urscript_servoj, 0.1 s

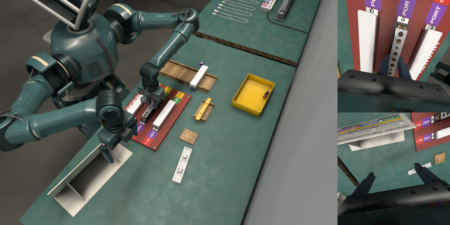R joints 116 51 -96 94 -72 104 -136, 459 -269 994, 0 0 -100, 0 100 0, 110. L joints 101 22 -104 118 -85 76 9, 337 37 809, -1 0 -100, -100 -9 1, 24. Torso joints 259. Base. Camera 810 -506 1682, -35 50 -79, 83 56 -1
servoj([2.0323, 0.8929, -1.6683, 1.6436, -1.2596, 1.8100, -2.3677]) # right
rq_move(0) # right
servoj([1.7670, 0.3904, -1.8223, 2.0657, -1.4859, 1.3315, 0.1580]) # left
rq_move(200) # left
set_torso([0.259])
set_base([0.000, 0.000, 0.0000])

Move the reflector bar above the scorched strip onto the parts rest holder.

servoj([1.7745, 0.4152, -1.8187, 2.0719, -1.4775, 1.3388, 0.1390]) # left
rq_move(213) # left
set_base([0.000, 0.000, -0.0001])
